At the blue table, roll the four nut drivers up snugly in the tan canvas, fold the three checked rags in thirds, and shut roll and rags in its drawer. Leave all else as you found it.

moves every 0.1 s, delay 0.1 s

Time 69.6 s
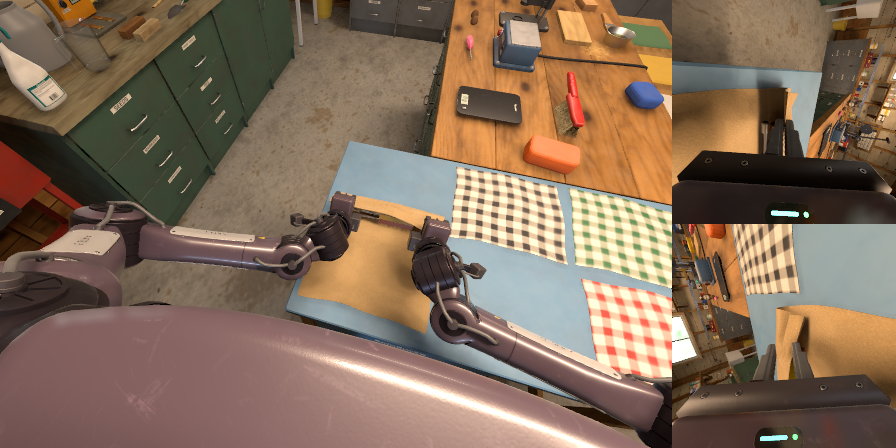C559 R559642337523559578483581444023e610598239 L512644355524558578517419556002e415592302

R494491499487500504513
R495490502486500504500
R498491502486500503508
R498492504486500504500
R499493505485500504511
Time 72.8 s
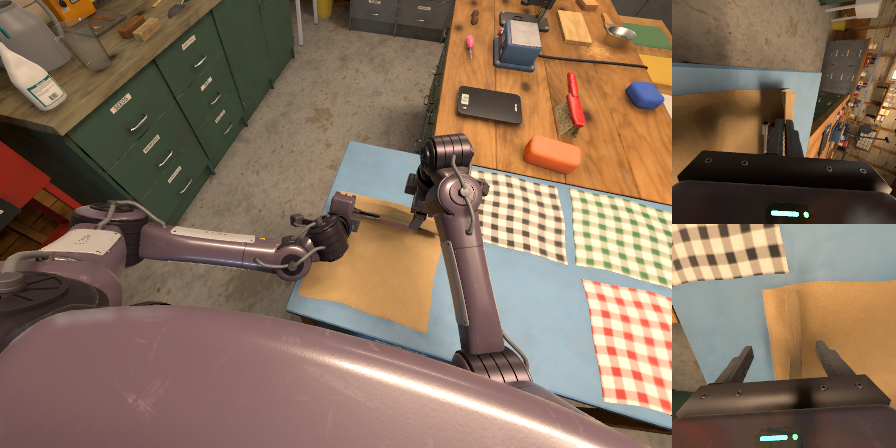C559 R553637346505599516471517406090e561615253 L512645355524558578517418555002e415591302

L500499499
hold
hold
L501499498500500500497
hold
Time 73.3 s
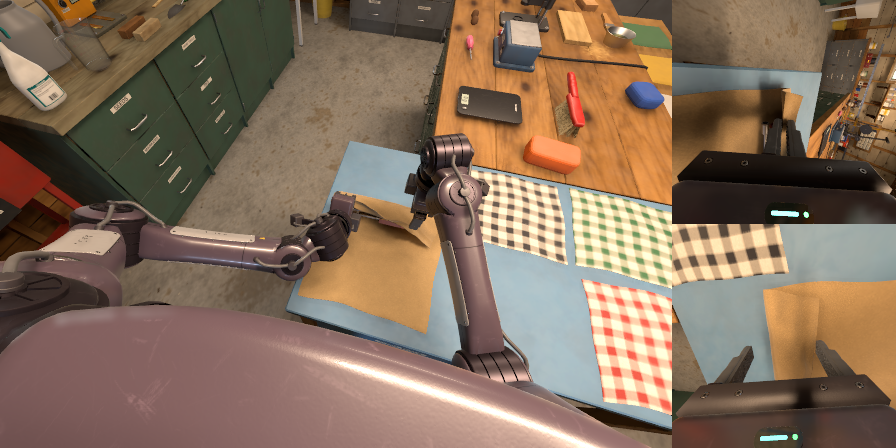C559 R553637346505599516471517406090e561615253 L512644355524558578517418555007e415591302

L500499497
L499499494501500500509
L498499492502500500500
L499499491503500499500
L499499491
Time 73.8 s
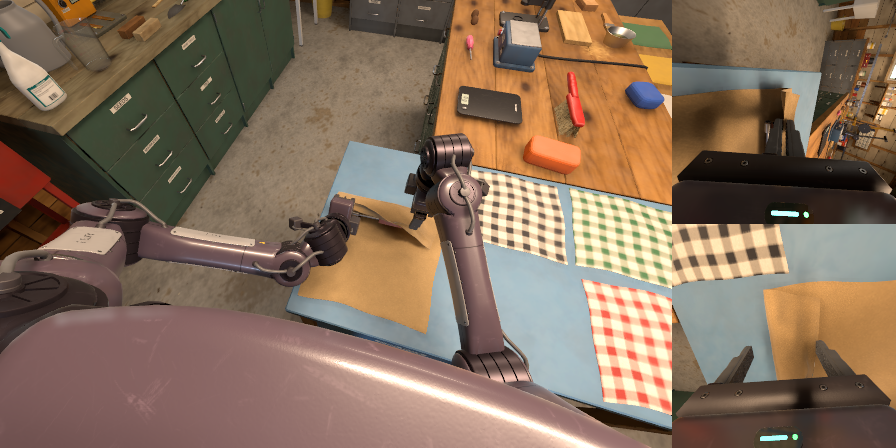C559 R553637346505599516471517406090e561615253 L512644353524557579517418554006e415591303

L498499491502500499500
L498500491502500500500
L498500491502499500500
L498500491
L499501491501500500500
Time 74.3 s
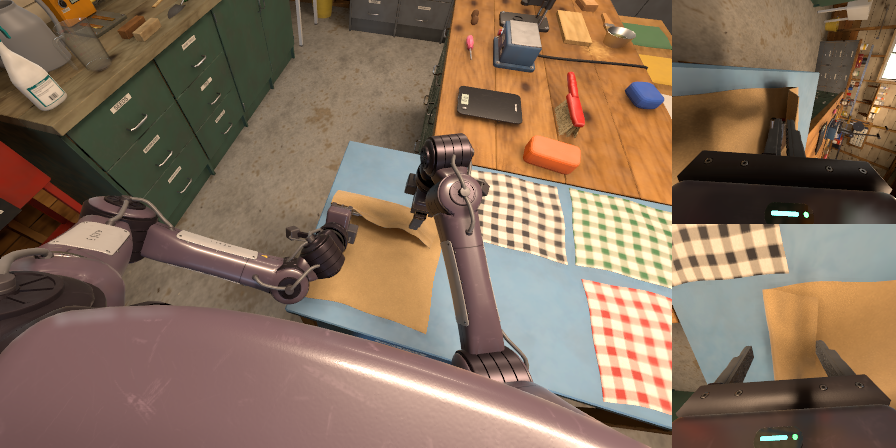C559 R553637346505599516471517406090e561615253 L510645349524553581516415551006e417591305

L498501491
L498501491501500500500
L498501491502500499500
L498502491
L499502491501500500500
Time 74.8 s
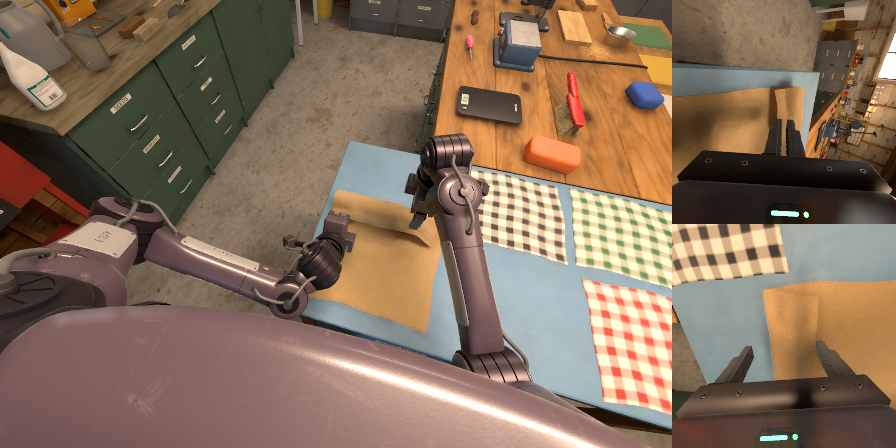C559 R553637346505599516471517406090e561615253 L509646345525552582515414549006e419592305

L498501491
L498500493501500500500
hold
hold
L501500498
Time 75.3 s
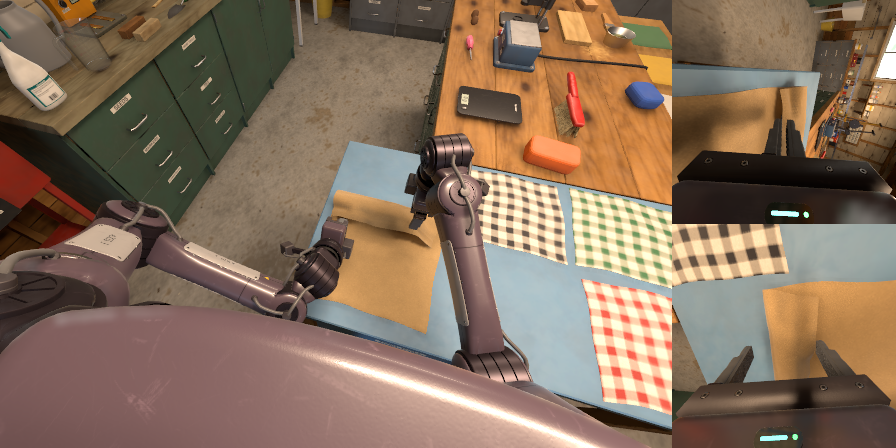C559 R553637346505599516471517406090e561615253 L508646342525551583515414548006e420593304

hold
R501499499499500501497 L501496497498500501518
R500500499498500501500 L501488496491500503500
R499501499498500501500 L502483495486500504530
R500501499498500501500 L502485497488500503500
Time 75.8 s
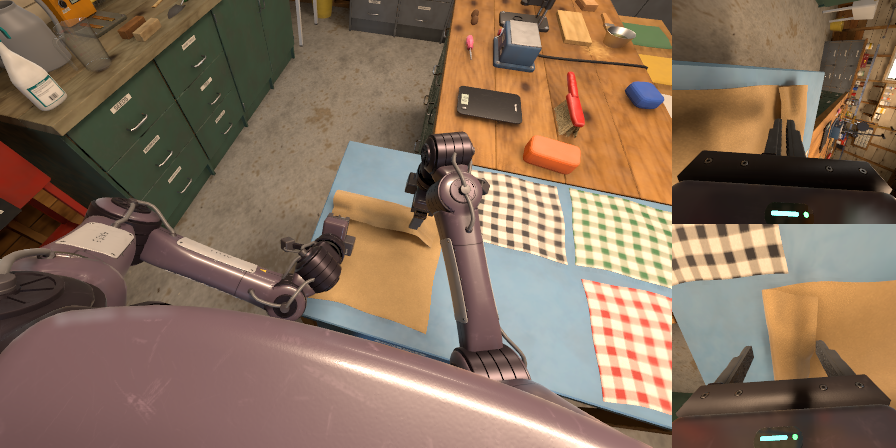C559 R553637346504599514471515405090e560615254 L509643341523559577517419556006e418591304

R500500499498500500495 L504490498491500503500
R500500499499500500496 L504492499491500503525
R500500499499500501500 L506492501491501503500
R500500499498500501500 L505494503491501503500
R500500499 L505494505490500503509
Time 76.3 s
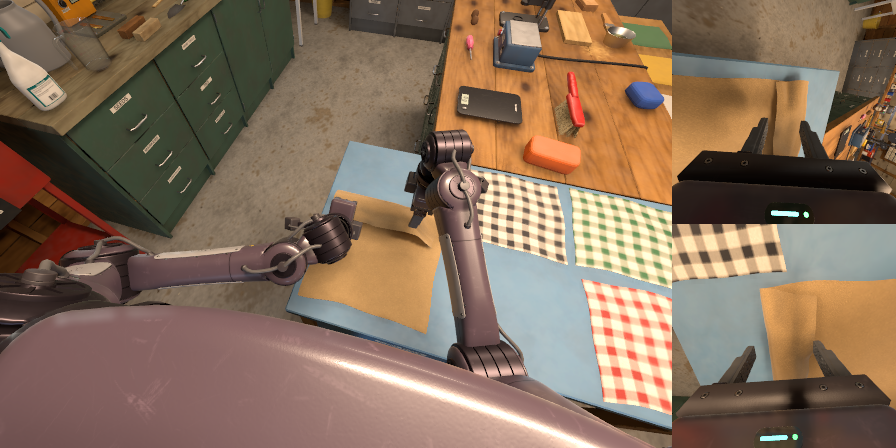C559 R553638346503599511471511405083e559614255 L511638342520574565522433570045e412600290

R500501500498500500500 L506495508488499504500
R500501500498500501497 L507495509486499504507
R500501500498500501500 L509496510485499504500
R500502500498500501500 L510498510485499505504
R500502500497500501500 L510499511485500505500
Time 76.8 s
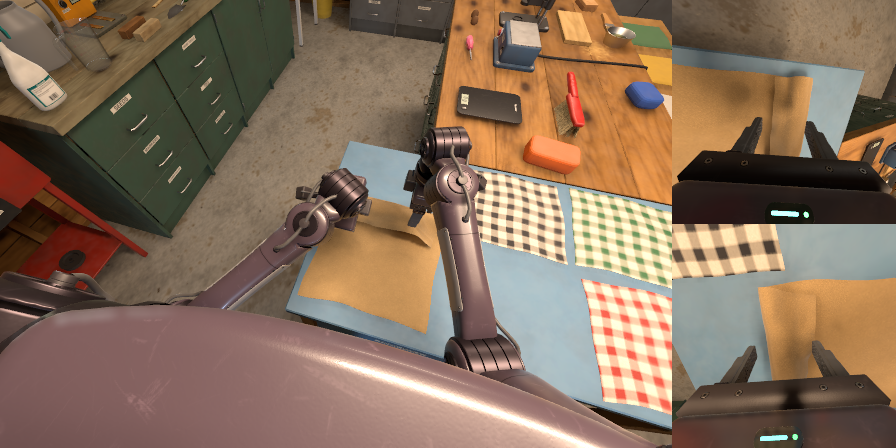C559 R552638347502600507471507405080e558613257 L515637347513589543526455586065e437618271

R500502499497500500496 L510501511485500505504
R499501499498500500500 L511502511484500505500
R499502499498500501500 L510504511484500504505
R499502499498500501500 L510505511485500504500
R499502499498500501500 L509506510485500505500
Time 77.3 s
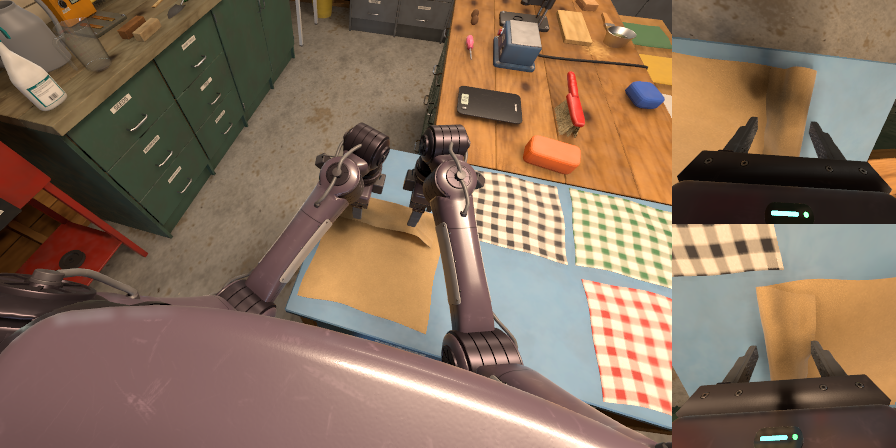C559 R552640347500600502471502404076e557612259 L520639353504599513529486595074e463616278

R499504499498500501500 L507507507489500504500
R500508500 L504508504
R500510499 L500509501499499500500
R499511498 L499510499
R499511498 L500511499
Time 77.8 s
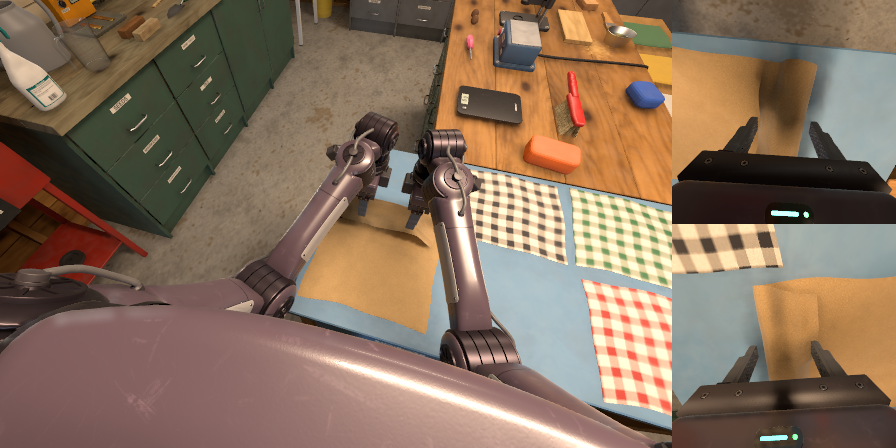C559 R552644347499600500471499404076e556612259 L523643356499600499529501596074e472611285

R500511499 L500512499
R501512499 L499512499
R500512499 L499511499
R499511499 L499511499
R499511499 L500511499
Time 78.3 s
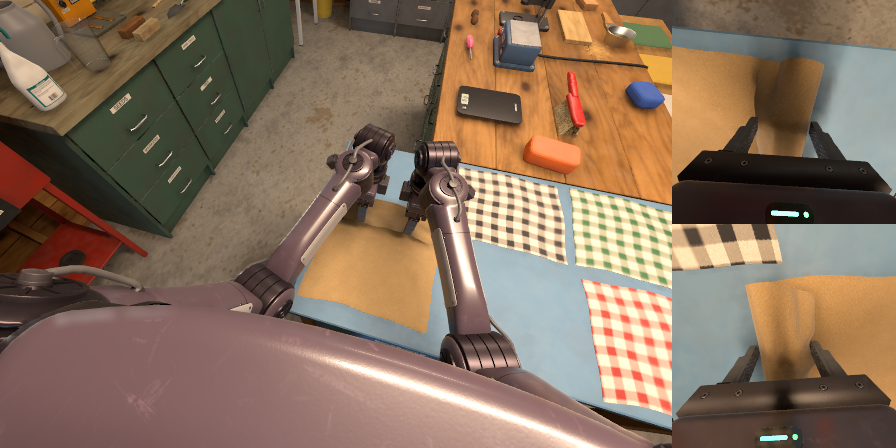C559 R552651347499600499471499404076e556613258 L523651356499600499529501596074e471612284

R500511499 L500511499
R500510499500500500497 L500511499
R500507499500500500508 L499508499
hold
hold
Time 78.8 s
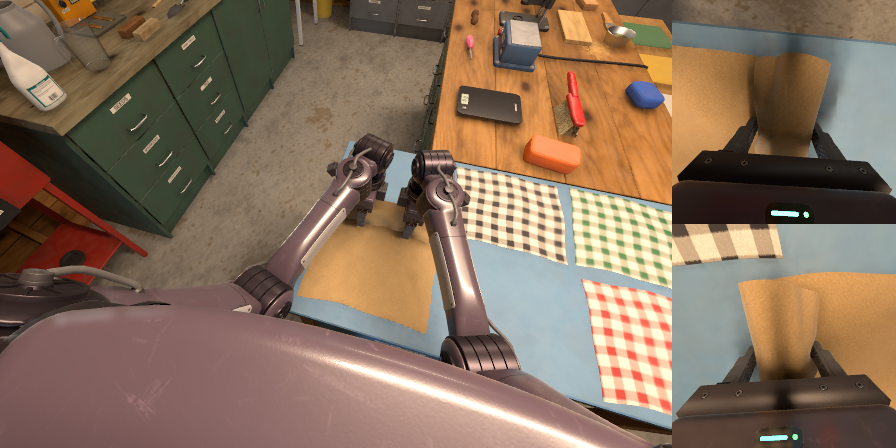C559 R552657347499600499471499404074e556613257 L523656356499600499529501596074e471612283

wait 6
R499499498
hold
R499499499
hold
hold
R500498498500500499496 L500499499501500500496
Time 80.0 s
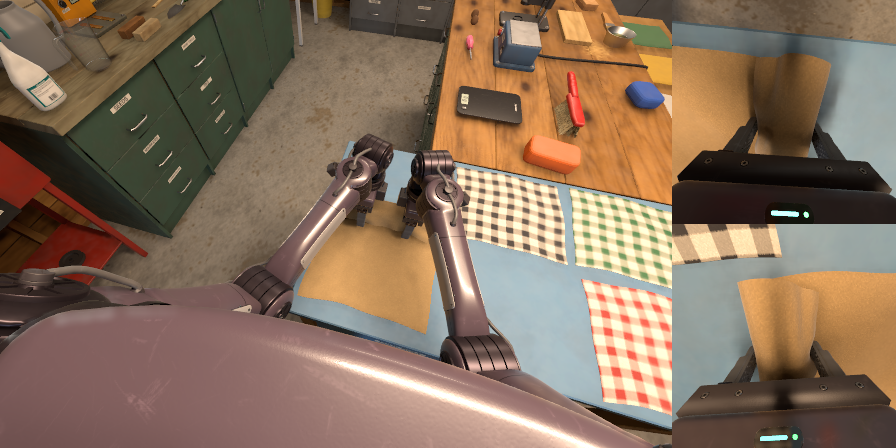C559 R552656347499600499471499404074e556613257 L523656356500600499529501596074e471612283

R499498498 L500498500
R499498498 L500498500
R499498498 L500498500
L500499499500501500496
R500499499501499500496 L500499499
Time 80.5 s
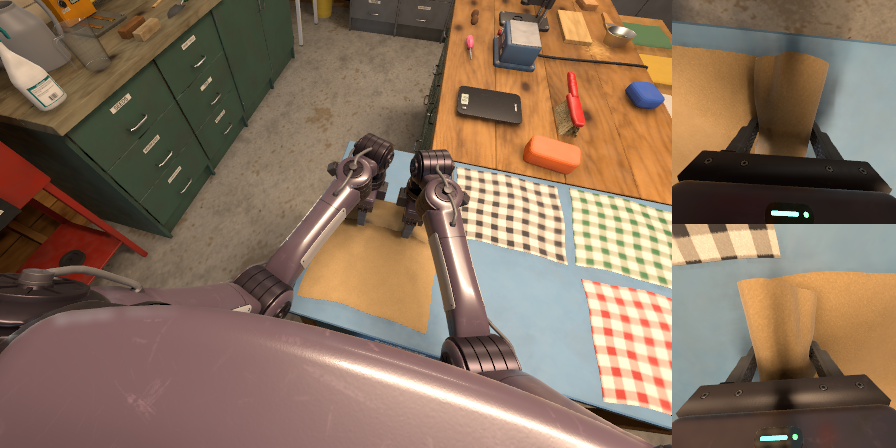C559 R552656347500600499471500404070e556613257 L523656357500600500529500596070e471612283

L500499499500500500496
R500499499500500500496
L500499499501500500496
R499499499500500500496
L499500499500500500496
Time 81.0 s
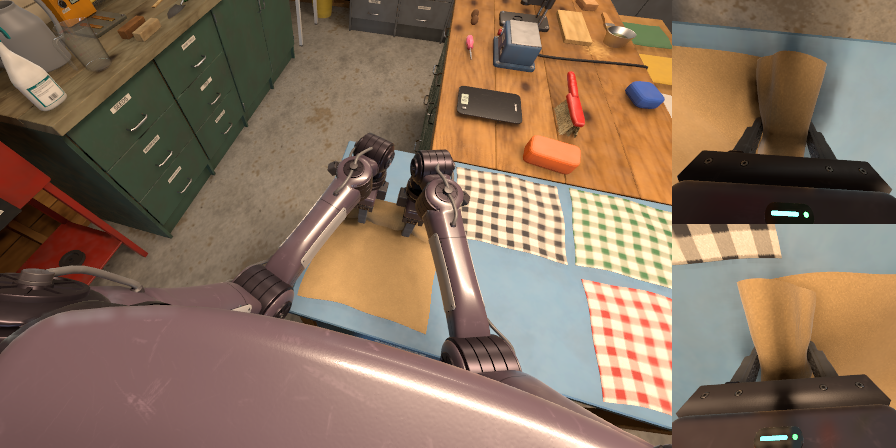C559 R552656347500600500472500404062e556613257 L523655357499600500529500596058e471612283

R500499499500500500496
L500499499500500499496
R500499499500500500496
L499499498500500500496
R499499498500500500496
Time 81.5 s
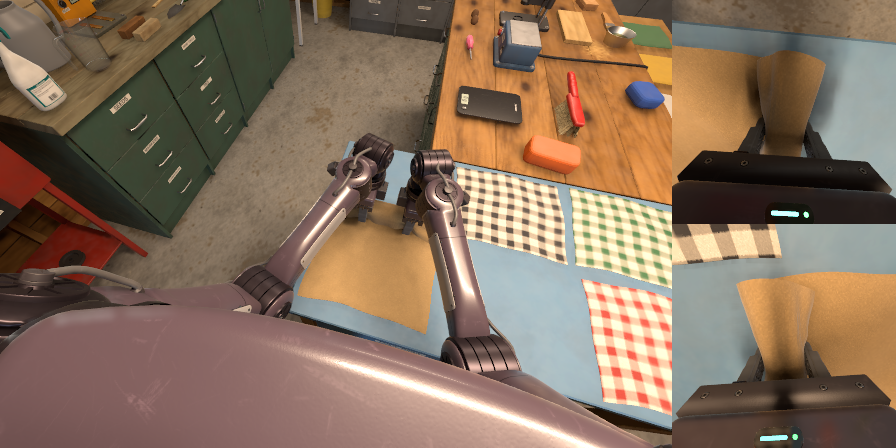C559 R552656347500600500472500404050e556613257 L523656357500600500529499596050e471612283

L500500499500500500496
R500500499500500500496
L499500499500500500496
R500499499500500500496
L499500498
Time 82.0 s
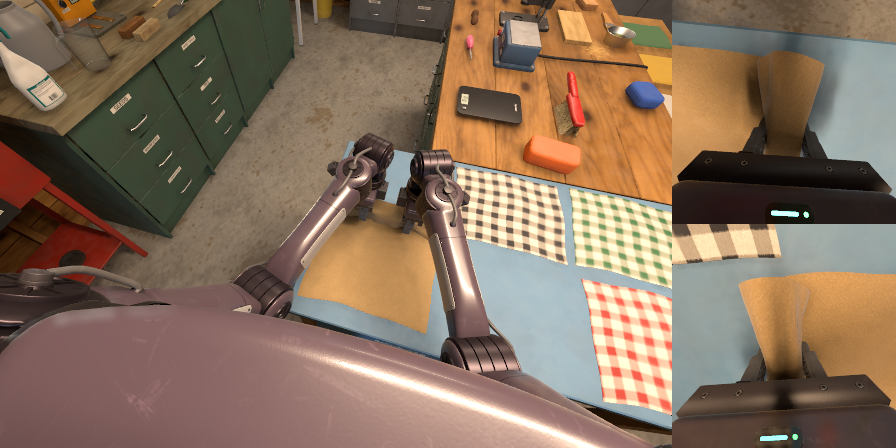C559 R551656347500600500472500404044e556613257 L523655357500600501529499596042e471612283

hold
L499500498500500500496
R500500499500501500496
hold
R500499499500500500496 L499499499500500500496
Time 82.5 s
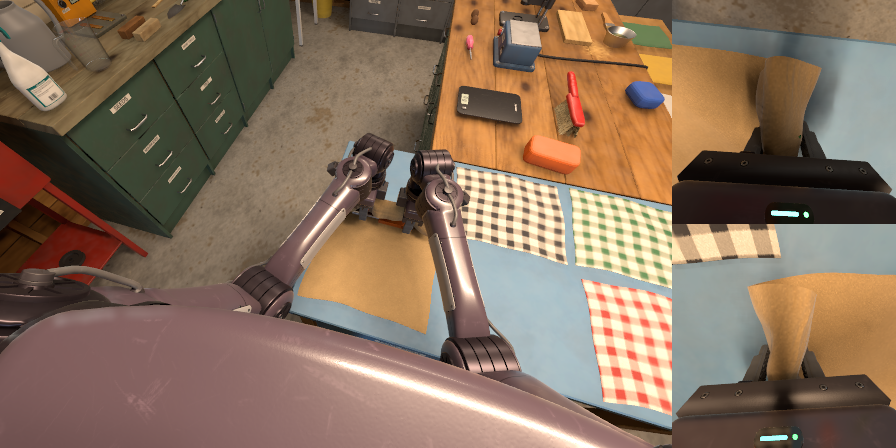C559 R552656347500600500472500404038e556613257 L523656357500600501529499596038e471612283

hold
hold
hold
R500500499500500500500 L500500499500500500496
hold
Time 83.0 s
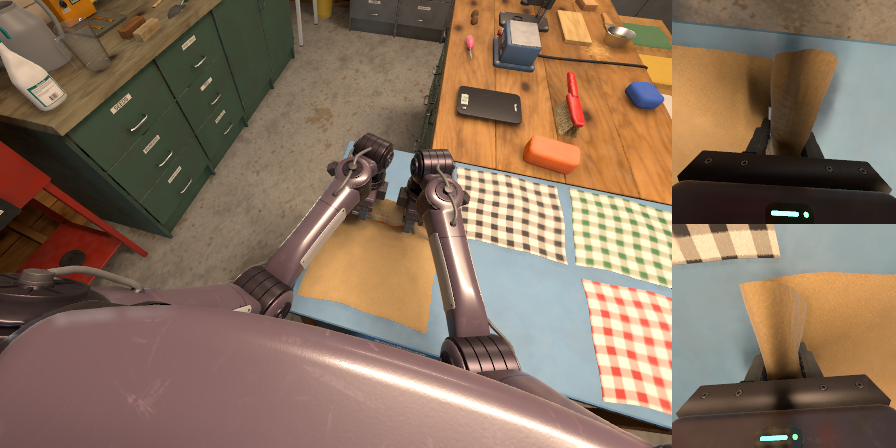C559 R552655347500600499472499404038e556613257 L523655357500600501529499596037e471612283

hold
hold
hold
hold
hold
hold
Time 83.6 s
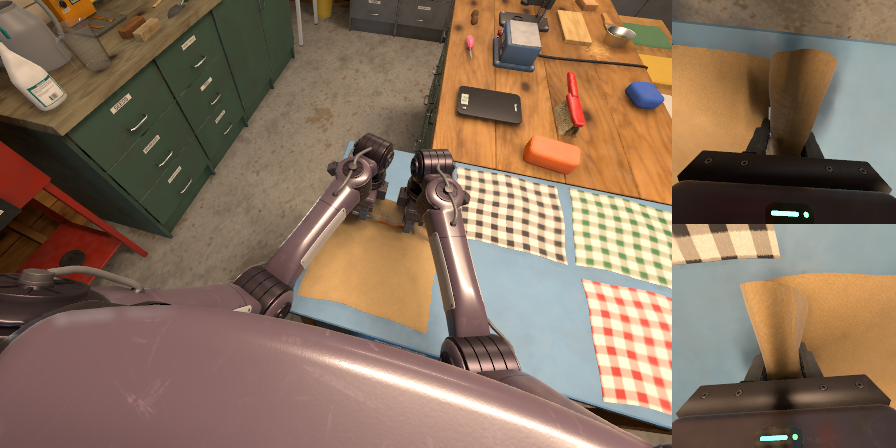C559 R552655346500600499472499404038e556613257 L523655357500600500529500596037e471612283

hold
R500500500
hold
hold
R500499500506501498500 L499499499505500498500
R500498500512501496500 L499498499511500497500
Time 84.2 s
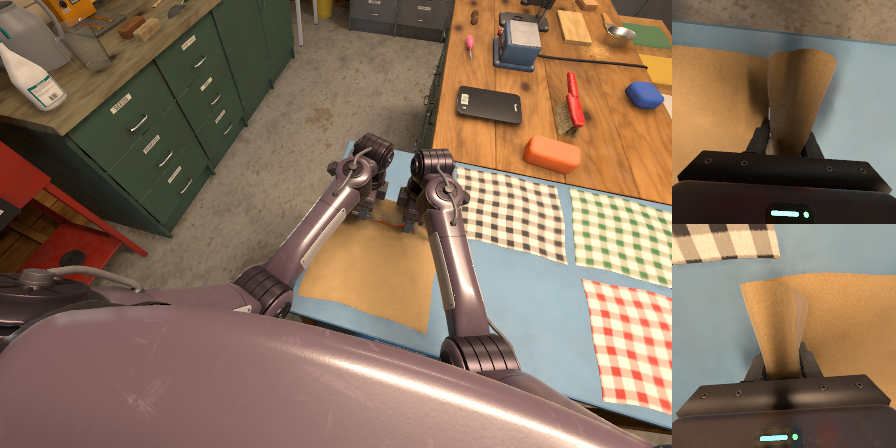C559 R552655346500600499472499404038e556613257 L523655357500600500528500596037e471612283

R500497499514500496500 L499497498513500497500
R500496499514500496500 L499496498513501497500
R501498500514501496500 L499499498512501497500
R501499501513501496496 L500500499512500497496
R501498501513501496500 L500497499512500496500
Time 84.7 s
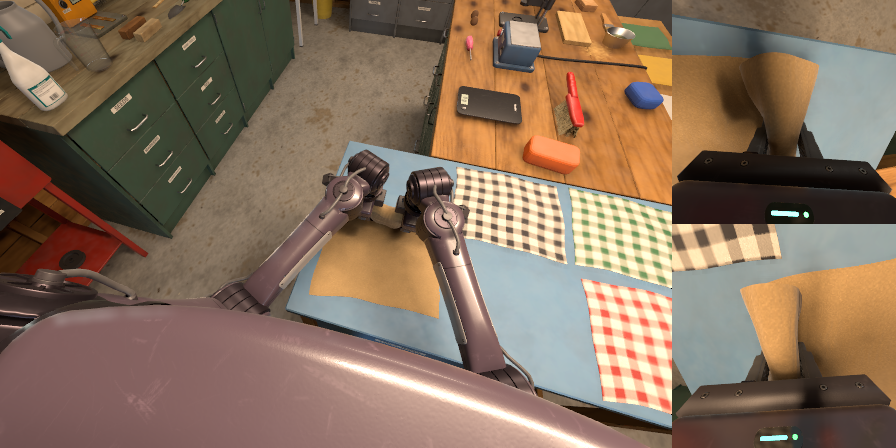C558 R552654347507597525472526407036e562618246 L523654357507596525527474593035e461617278

R501496500513500496500 L499495498513501496500
R500494499513500496500 L499495498513501497500
R500494499513500496500 L499495498513500497500
R500495499513500496496 L500496498513500496496
R499496500513500496500 L500496499513501496500
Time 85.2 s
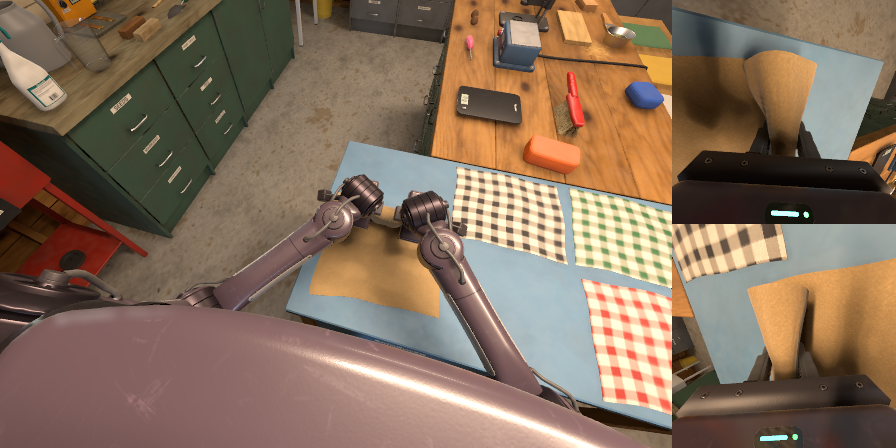C559 R552652347515587548475550417028e576618238 L523652356514587548525450583027e445618276

R499496500513500497496 L500496499513501496496
R500497499513500497500 L500496499513500496500
R499497499513500496496e526486507 L500496499513500496496
R499497499513500496500 L500496499513500496500e486488516
R499497499512500496500 L500496498513500496500e492490515
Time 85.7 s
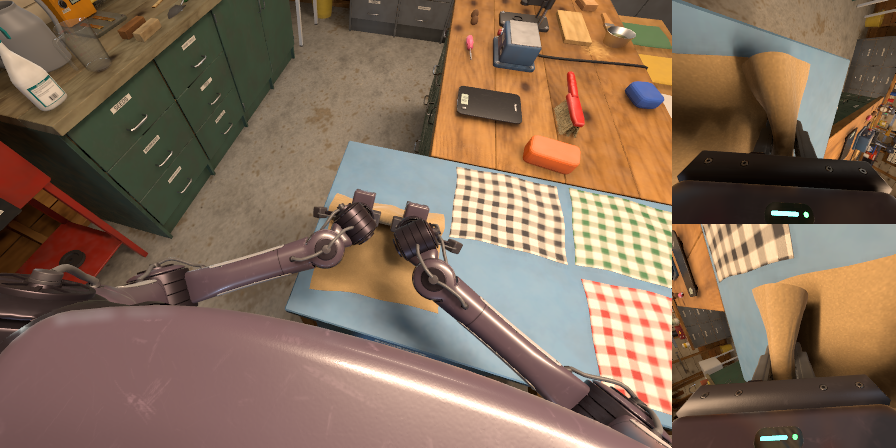C559 R551650347520573566479569431024e593611239 L523650356520573566521431570024e430612285

R500497499512500496500 L500497498513500496500e495491514
R500497499513500497500 L499497499512500496500
R500497499513500497500 L499497499513500497500
R500497499513500496500 L500497498513500497500
R500497499512500496500 L500497498512500496500
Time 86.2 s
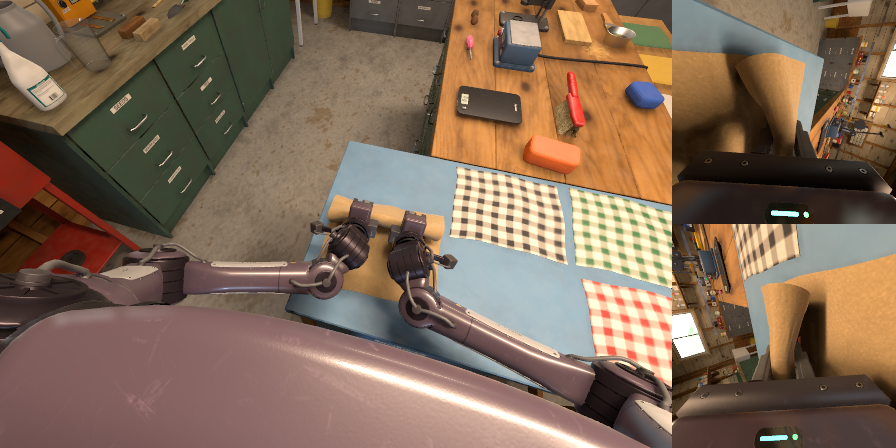C559 R552649347524551583485586451024e599605245 L523649356525551583515414548024e427607291

R500498499507500498500 L499498498507500497500
L499499499
L500499499501500500500
hold
hold
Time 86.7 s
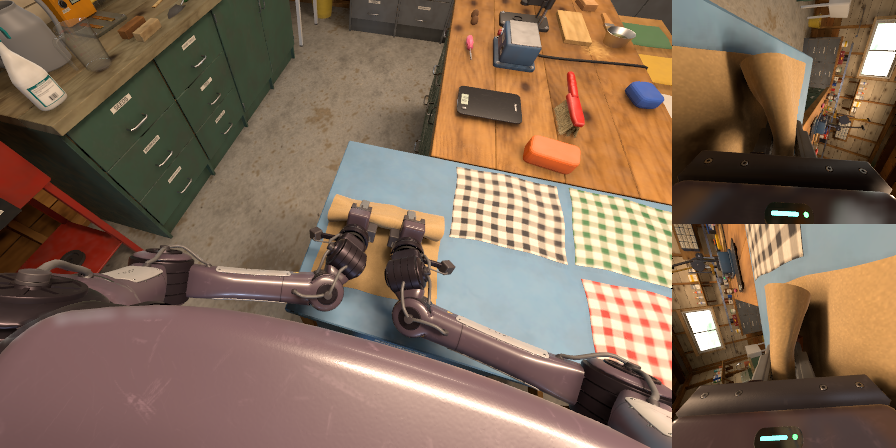C559 R552649347526543587488590459024e598606246 L523649356526542587512409540024e429608291

R499498499500500500510 L500498499500500500510
R500498499501500500508 L500497500500500500507
R500498500
hold
hold
R500499498 L499499499
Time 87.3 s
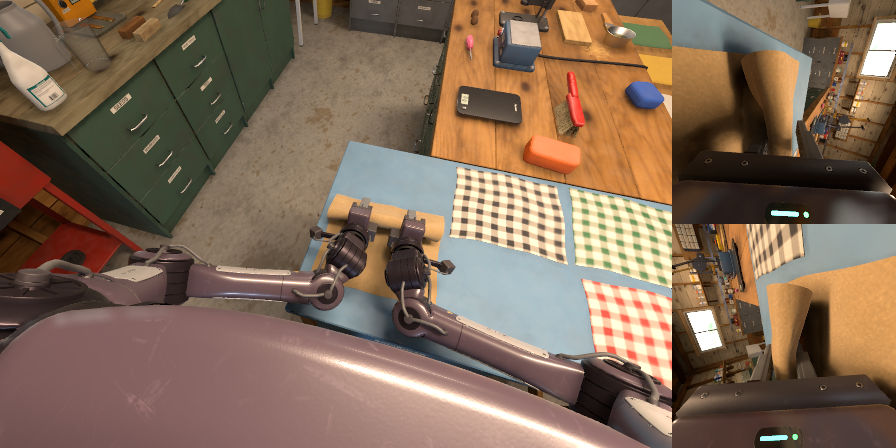C559 R552648347526542587488591460034e597606246 L523648356526542587512409540032e429608291

R503499497 L496499500
R506499497 L493499501
R508499497 L491499501
R509499496 L491499501
R508499496 L491500501
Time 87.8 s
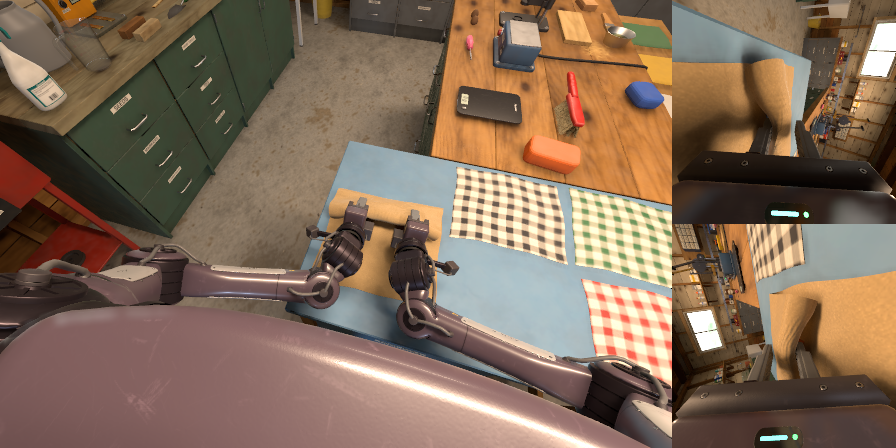C559 R554648346526542587488591460032e599605245 L520648357526542587512409540031e426607291

R508499497 L491500502
R509499497 L491499502
R509499497 L491499502
R508500496 L492499501
R508500496 L491499501
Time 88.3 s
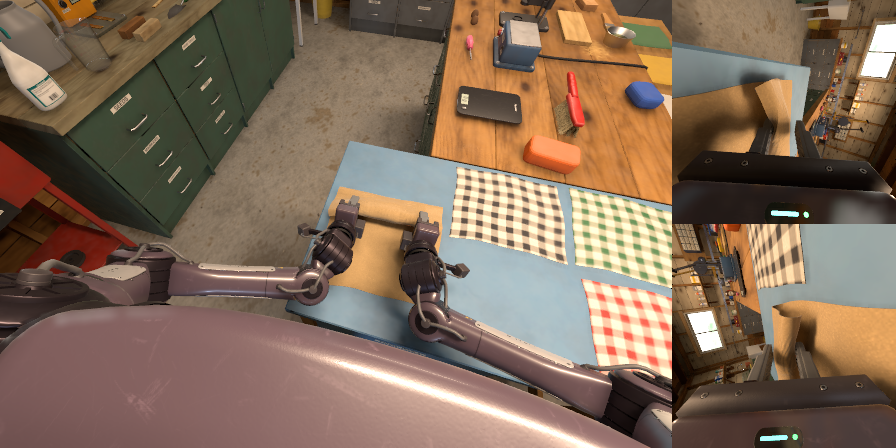C559 R559648345526542587488591460032e603603242 L516648358526542587512409540031e422605291

R509499496 L491499501
R508499497e507494499 L491499502
R508499497 L491499502
R507499497 L492500501
R504499497 L495500500
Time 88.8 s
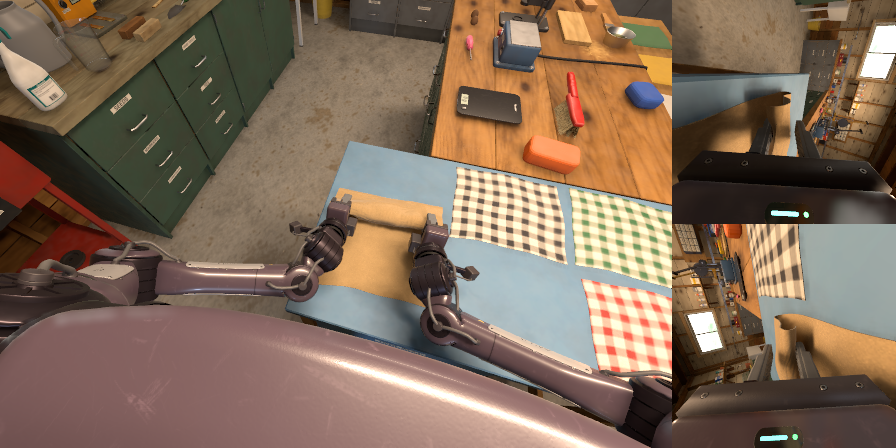C559 R564648344526542587488591460032e607601240 L511648360526542587512409540031e417603291

hold
L500499499
hold
hold
hold
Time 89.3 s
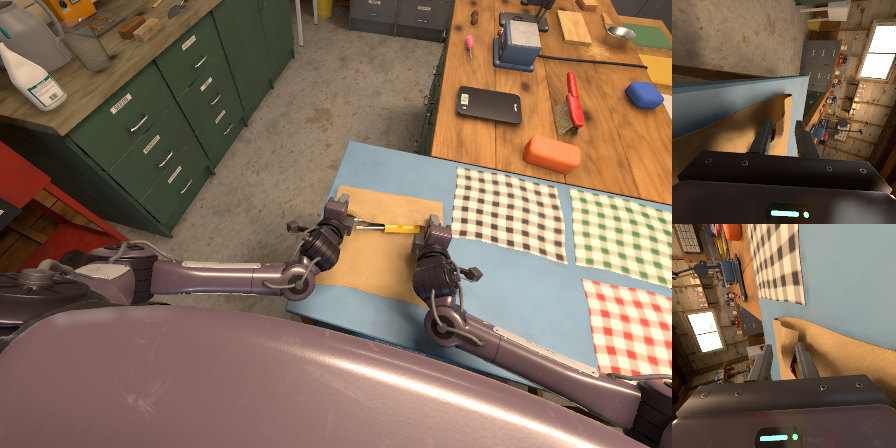C559 R565648343526542587488591460032e608600239 L509648360526542587512409540031e416603290

hold
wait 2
R500499500500500500512 L500499499500500500512
R501499501 L500499500
R502500502500501499500 L499498501500499500500
R502500502 L499498502
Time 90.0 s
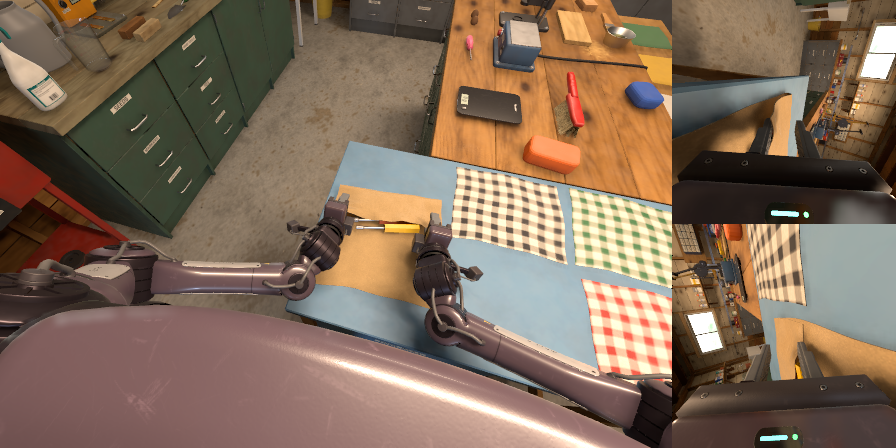C559 R566648344526542587488591460044e608600239 L510648360526542587512409540031e416603290

R501499503 L500499502
R501499503 L501499502
R501499503 L501499502
R501499504 L500499502
R502499504 L500499502
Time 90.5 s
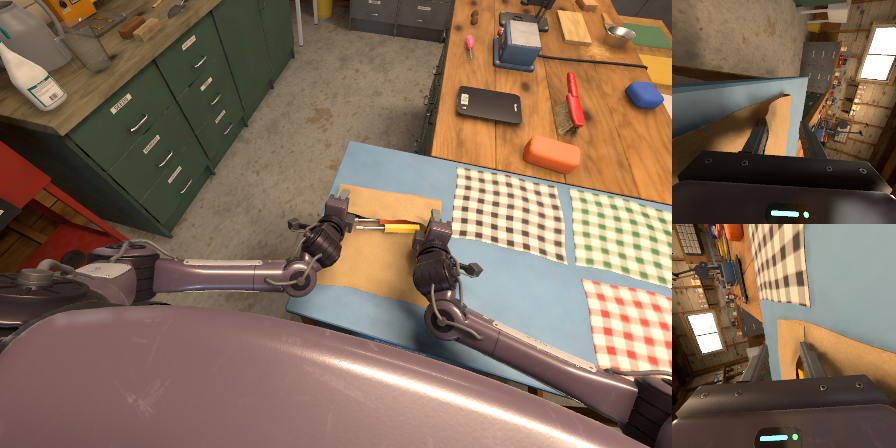C559 R566648346527542587488591460044e607600240 L510648362525542587512409541043e417603291

R501499503 L500499502
R501499503 L500499502
R501499503 L500499502
R501499503 L501499502
hold
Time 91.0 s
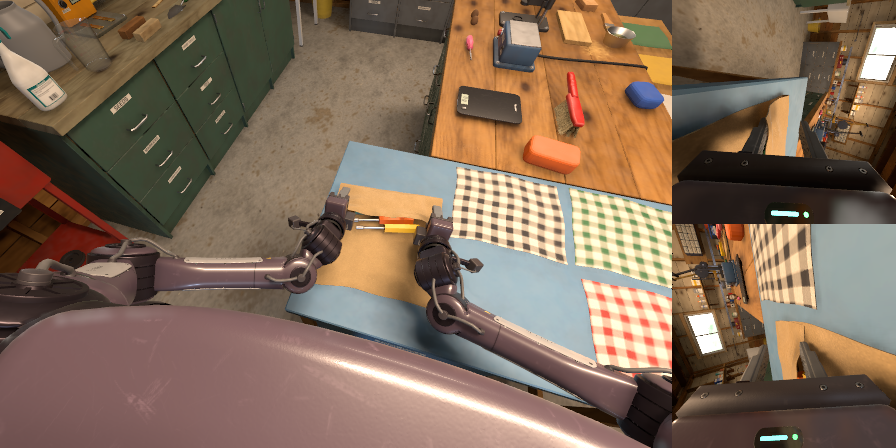C559 R567648348527542587488591460044e607600241 L510648363525542587512409541043e417603291

hold
hold
R498497495495500502500 L499501499497500500496
R497495492491500503500 L499502499495500501491e496495504
R498494492490500504500 L500502498494501502500
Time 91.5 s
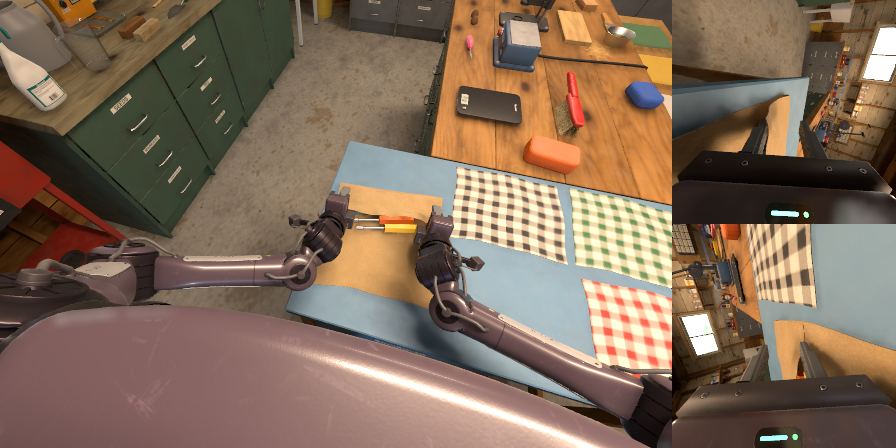C559 R567648348526545585487589457044e608600240 L510648364525544586512410542043e417602291

R498495494489499504500 L500502498494501502484
R499494497489499503500 L499503498494500501500
R499494498490500503500 L499503497494500502491
R500495499490500503500 L499503497494500502500
R499496500489500503500 L499504497494500501491
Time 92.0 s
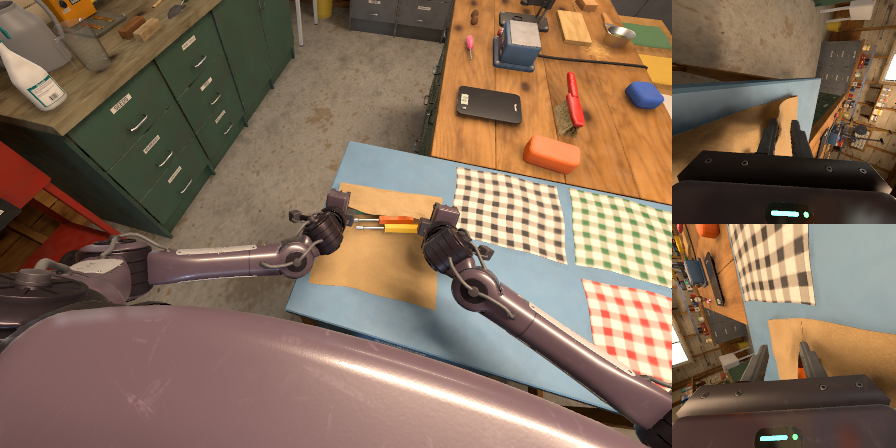C559 R566645346522564573481576438044e610599236 L510650363524555580516417553018e415601292

R499497501489500503500 L499504497495500501500
R500497501490500503500 L499503496495500502491
R501497502490500503500 L499503496496500501500
R501497502490499502500 L499503496497500501500
R501498500494499501500 L499502497498500501500
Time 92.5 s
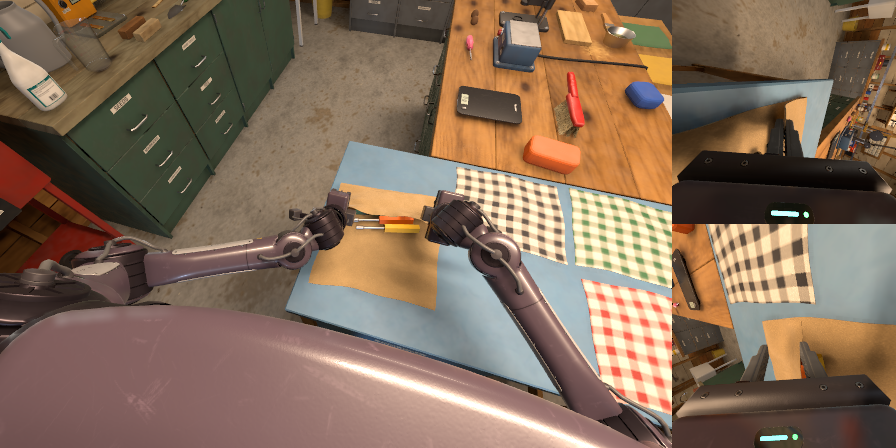C559 R567643347517579559477561424044e595611233 L509652362522563574518422560002e415602290

R500499499
R500499499500500500500 L500499499
hold
hold
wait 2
R501501500494501502497
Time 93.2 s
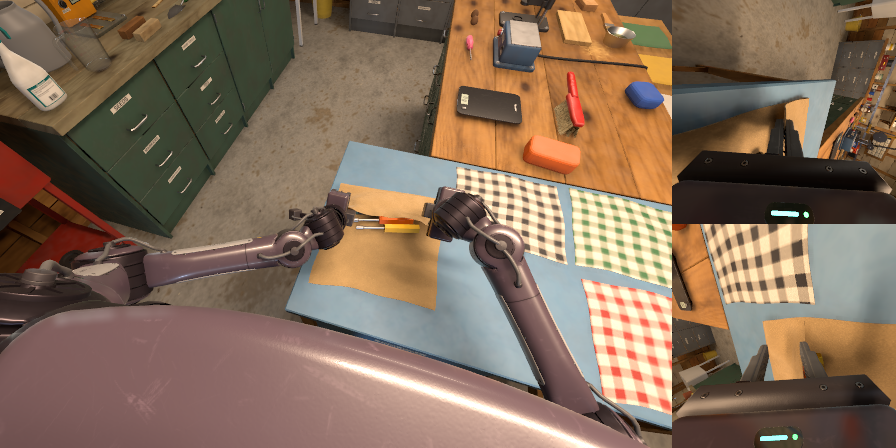C559 R567643347517581556477558422044e589614234 L509653361522564573518423561002e415602290

R502503501487501504495
R501505500485500504500
R501505500485500504500
R501504499485500504496
R501504498485500504495
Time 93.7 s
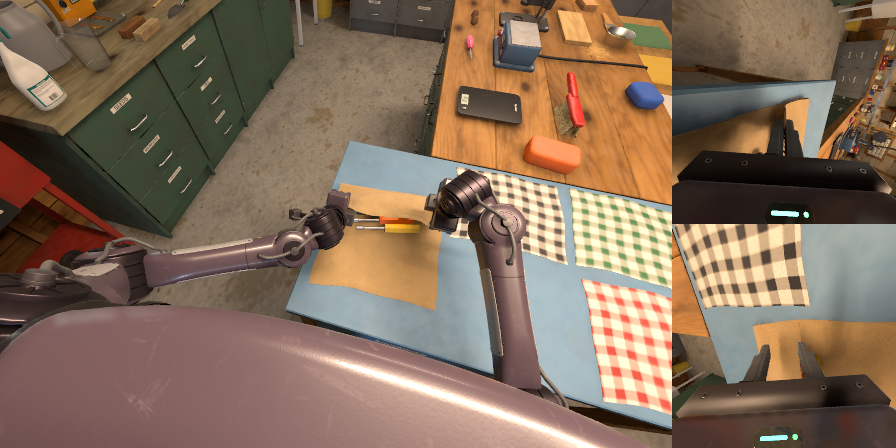C559 R568645348511592537473539412039e568618242 L509653361522564573518423561002e415602290

R502503499485500504500
R501503499485500504500
R500503498485501504500
R501504497486501504500
R501506499491500503500
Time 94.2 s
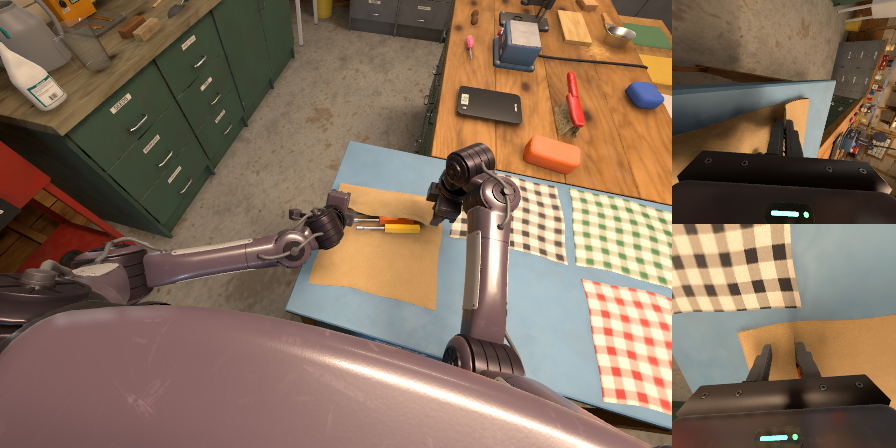C559 R568648347503600508471509405034e557613257 L509653361522564573518423561002e415602290

R502508500497500501497
R502510500
R501511499
R500511499
R500510499
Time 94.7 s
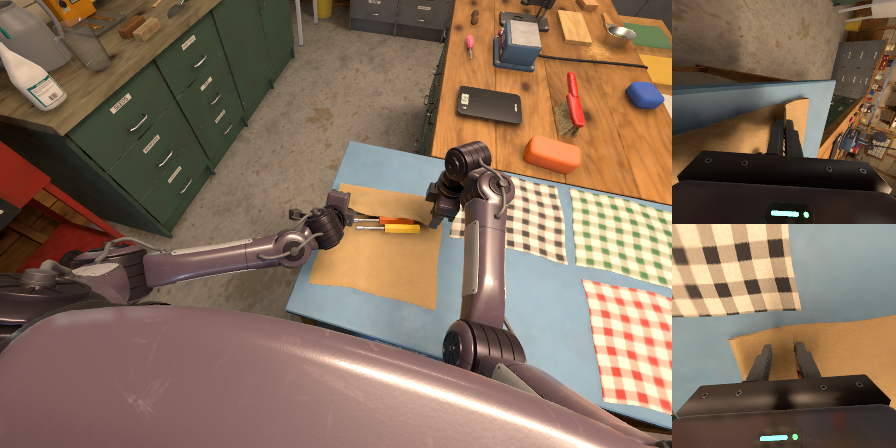C559 R568653348500600500471500404034e558611261 L509653361522564573518423561002e415602290

hold
R500501498
hold
hold
hold
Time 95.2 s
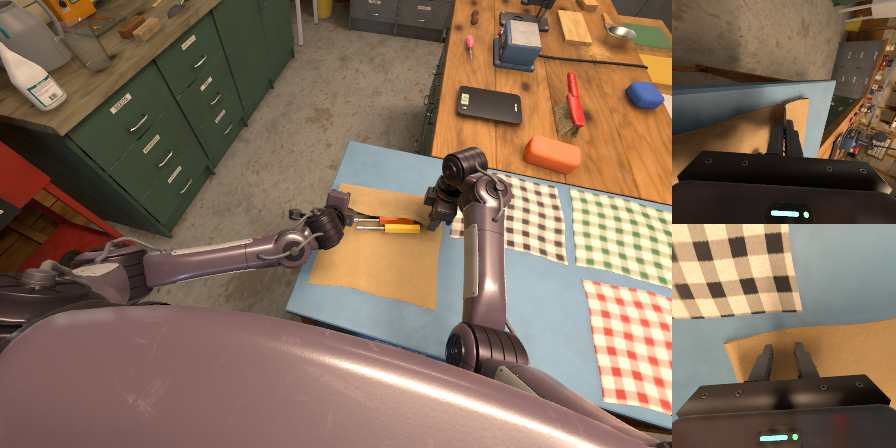C559 R568656347500600500471500404031e559612260 L509653361522564573518423561002e415602290

hold
R501500499
R501501499
R500501499
R500502499
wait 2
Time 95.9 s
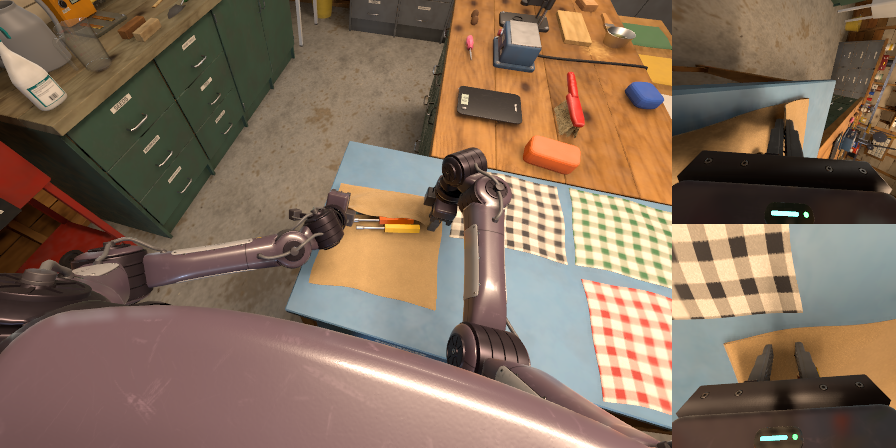C559 R569656348500600501471501404031e559612260 L509653361522564574518423561002e415602290

R500501498499500500496
R500502497
R500502497500500500490
R499501496500500501490
R499502495500500501490
R499502495500500500494
